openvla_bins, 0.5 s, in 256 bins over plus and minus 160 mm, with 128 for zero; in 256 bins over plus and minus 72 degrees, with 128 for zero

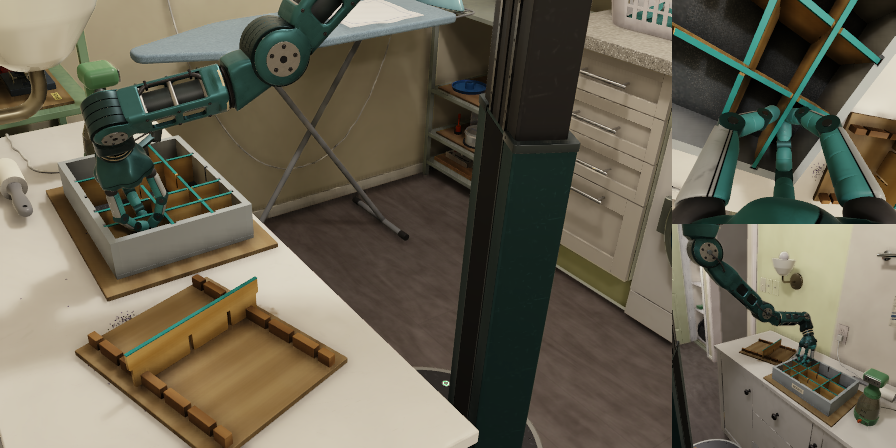R -325 -5 1220, 18 78 60, 53 44 -72, 4, tips 0 -15 153, 7 4 152, -7 4 150. Base. Camera 689, 0 -86 -51

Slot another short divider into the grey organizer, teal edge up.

128 128 128 128 128 128 55 128 118 128 140 135 129 117 134 130 128 128 128
